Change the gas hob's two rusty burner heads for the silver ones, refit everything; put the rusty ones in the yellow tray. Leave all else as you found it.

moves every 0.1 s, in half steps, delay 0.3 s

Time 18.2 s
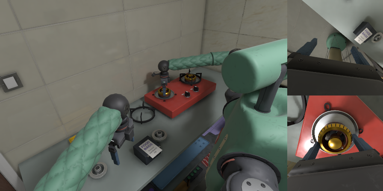C533 R528685551500600500509500600103e654618540 L472638367500600500540500592110e434603249

R502444493
R510436471500508500500
R521442443500514500500
R527466419501520502500
R533490405500526500500
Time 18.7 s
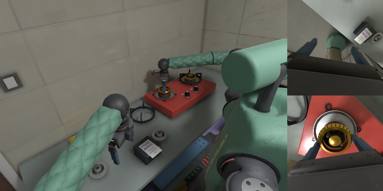C533 R528682551501600500509500600104e654618540 L472638367500600500540500592110e434603248

R533506406500526500500
R529516412500526500500e514502497
R525528429498520501500e507508497
R520540445497514499500
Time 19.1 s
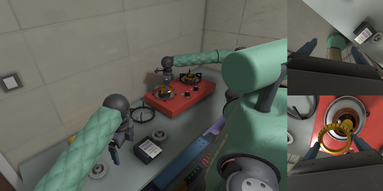C533 R533673538500600501521500598104e660615538 L472638367500600500540500592110e434603248

R514552463
R507558478500502500500
R504548488
R502530495
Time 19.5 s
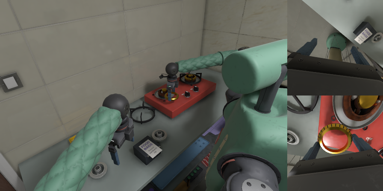C533 R539680520500600500539500592104e664615536 L472638367500600500540500592110e434603249

R501518497
R501512497500500500510
R501504497
hold
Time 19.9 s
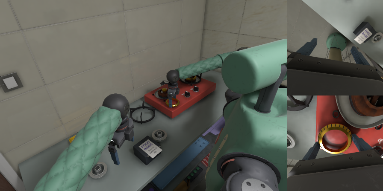C533 R540691517500600500539500592104e663615536 L472638367500600500540500592110e434603249

hold
hold
hold
R501470497
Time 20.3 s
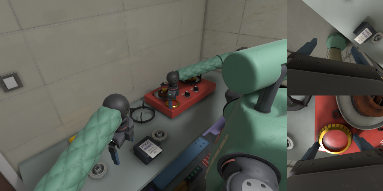C533 R540693517500600500539500592110e663615537 L472638367500600500540500592110e434603249

R500440500
R497422510
R492418524
R482436549
R473456572
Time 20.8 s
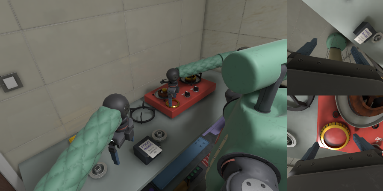C533 R540685518500600500539500592110e664615536 L472638367500600500540500592110e434603249

R469472584
R470482586
R476490577
R480494561
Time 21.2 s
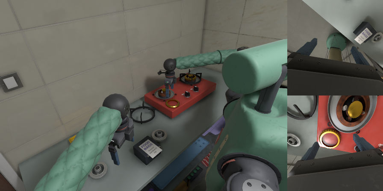C533 R537674528500600499539500592110e662615537 L472638367500600500540500592110e434603249

R484498549
R487504535
R492508520
R497510510
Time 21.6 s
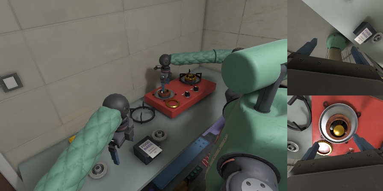C533 R530672546500600499539501592110e657617539 L472638367500600500540500592110e434603249

hold
hold
R501496497
hold
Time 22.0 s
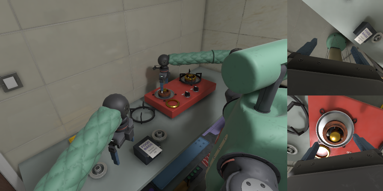C533 R528674551500600499539500592110e655618540 L472638367500600500540500592110e434603249

hold
R501516497
R499538498501502502500
R499550498
R501550497
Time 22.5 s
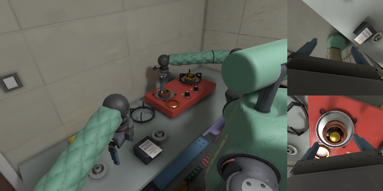C533 R528675551500600500539500592110e655618540 L472638367500600500540500592110e434603249

R501540497
R501528497
R501512497502500499500
hold
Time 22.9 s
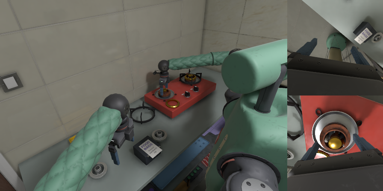C533 R528686551500600500540500592110e654618540 L472638367500600500540500592110e434603249

hold
R501496497500500500460
R501496497500500500460
R501496497500500500460
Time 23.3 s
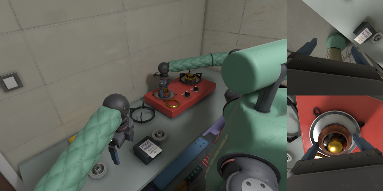C533 R528689551500600500540500592110e654619541 L472638367500600500540500592110e434603249

R501496497500500500460
R501494497500500500490
R501476497500500500490
R501454497500500500490
R501432497
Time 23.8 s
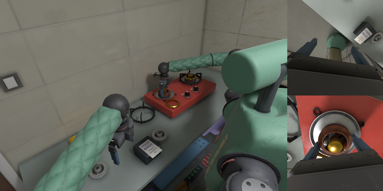C533 R528689551500600500540500592099e654619541 L472638367500600500540500592110e434603249

R495422493
R469436473500498500500
R439460452500496500500
R417488439500496500500e409526530
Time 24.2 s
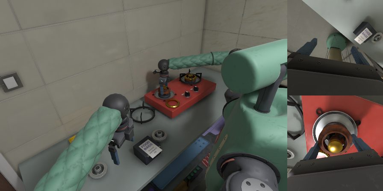C533 R528681551500600500540500592099e654618540 L472638367500600500540500592110e434603248

R410506436500496500500e400522529
R408512432501494502500e391528524
R413512432501494502500e394536518
R412512430500496500500e390534515
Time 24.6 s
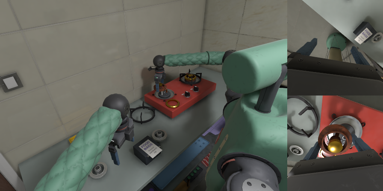C533 R520672544500600500539500592099e643621544 L472638367500600500540500592110e434603248

R413512432500496500500e386530510
R411512433500494500500e385526507
R411512433500494500500
R411512433501494502500
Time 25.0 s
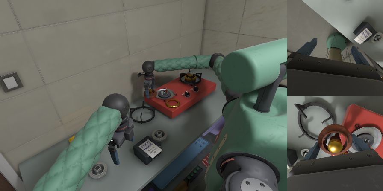C533 R497677528500600500535500594099e622627548 L472638367500600500540500592110e434602249

R411512433501496502500
R412514430501496502500
R413514432500494500500
R413512434500494500500e388522476
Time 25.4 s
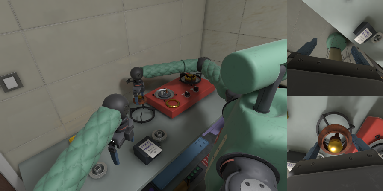C533 R478680514500600500531500595099e599632548 L472638367500600500540500592110e434603249

R411512433e386518470
R412510435501496502500e391520466
R411512433501494502500e389520460
R413512432501494502500e391520455
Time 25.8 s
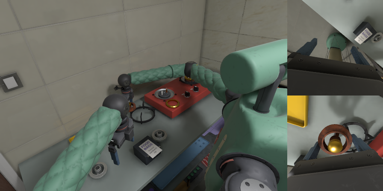C533 R461684502501600500528500596099e576638544 L472638367500600500540500592110e434602249

R413512432500496500500e392516451
R413512434500496500500e397516447
R412512435501494502500e399518442
R412512435501494502500e400512437
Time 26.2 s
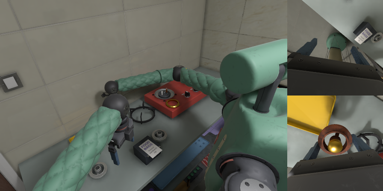C533 R438688485500600500524500597099e554641537 L472638367500600500540500592110e434602249

R412514435501496502500e402512432
R414512436501496502500e405508429
R414512436501494502500
R421512442501494502500
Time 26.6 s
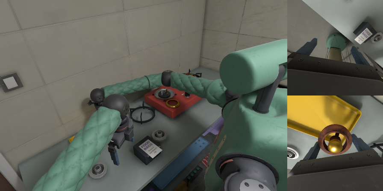C533 R419692471501600500520500598099e533643525 L472638366500600500540500592110e434602249

R432514451
R447516460498498501500
R464518473498498501500
R480516486
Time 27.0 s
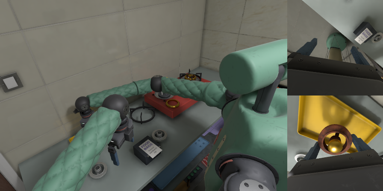C533 R400696458500600501517499599099e515644511 L472638366500600500540500592110e434602249

R494510496
R500502500
R503498501
hold
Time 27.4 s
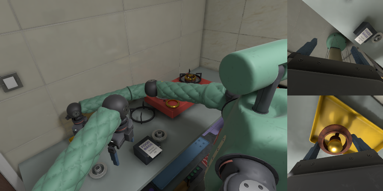C533 R391700451501600500515500599099e507646502 L472638366500600500540500592110e434602249

hold
hold
hold
hold
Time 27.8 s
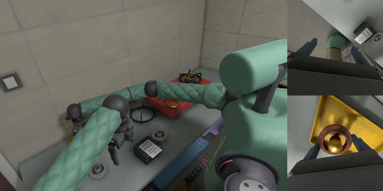C533 R391701450500600500515500599099e507647501 L472638366500600500540500592110e434602249

hold
R504496505
hold
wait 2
R497510516500498500500
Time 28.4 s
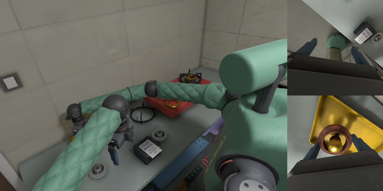C533 R391701451500600500516500599099e507647502 L472638366500600500540500592110e434602249

R492528529e491510486
R496542523e493518486
R501544508501500502500e494522485
R502534499e491522482
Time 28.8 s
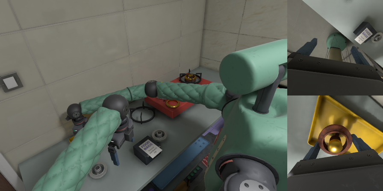C533 R390704453500600500515500599099e507647502 L472638366500600500540500592110e434602249

R504516499500500500511
R504504499
hold
hold
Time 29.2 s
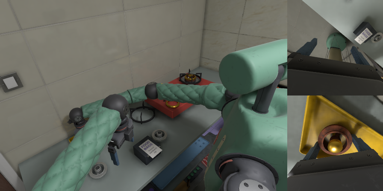C533 R389713455500600500515500599099e508650501 L472638366500600500540500592110e434602249

hold
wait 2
R503478501
R503462501
R504460500
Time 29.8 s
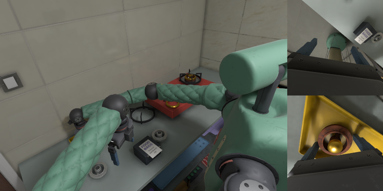C533 R389713455500600500515500599110e508651501 L472638366500600500540500592110e434602249

R504470500
R503484501
R502494499
hold
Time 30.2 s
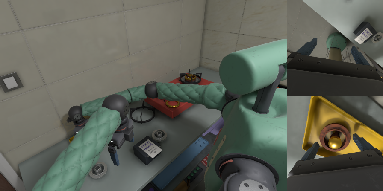C533 R389708455500600500515500599110e508649502 L472638366500600500540500592110e434602249

R504496500500500500460
R504496500500500500460
R503498501501500502460
R503498501501500502460
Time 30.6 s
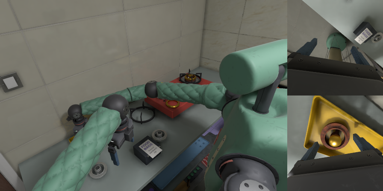C533 R389706455500600500515500599110e508648502 L472638366500600500540500592110e434602249

R503498501500500500460
R502496499500500500460
R502496499500500500460
R503496501500500500462
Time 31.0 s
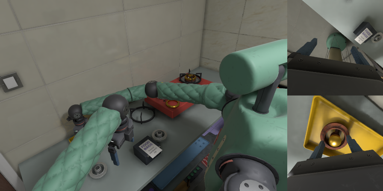C533 R390706455500600501515500599070e508648502 L472638366500600500540500592110e434602249

hold
hold
R503482501
R503456501
R511442485500504500500
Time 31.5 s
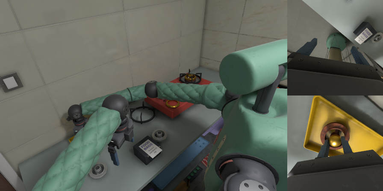C533 R389706455500600501515499599037e508648502 L472638366500600500540500592110e434602249

R528444455500510500500e492486495
R542462429500516500500e493494494
R550482417500518500500e495508491
R553496412499520498500e492522484
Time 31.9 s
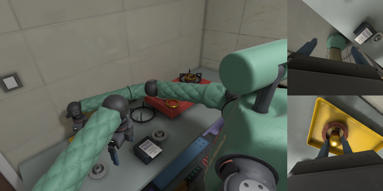C533 R390700455500600501515499599037e508645503 L472638366500600500540500592110e434602249

R554500409497522499500e491526482
R553500412498522501500e489522481
R554498411500520500500
R553498412500520500500
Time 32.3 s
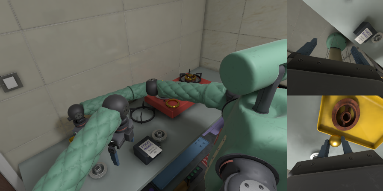C533 R400694437500600501529499596037e508646503 L472638366500600500540500592110e434602249

R554498411500520500500
R549500420499520498500
R545502426497520499500e483520472
R536506442498516501500
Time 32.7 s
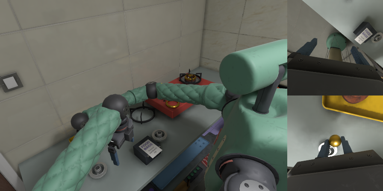C533 R410695420500600501542499591037e506650500 L472638366500600500540500592110e434602249

R529510457500510500500
R521512471
R511512485500502500500
R505508496
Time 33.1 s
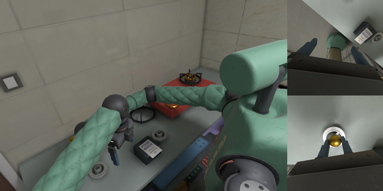C533 R420696401500600500556500583037e504653495 L472638366500600500540500592110e434602249

R504502499
hold
hold
hold
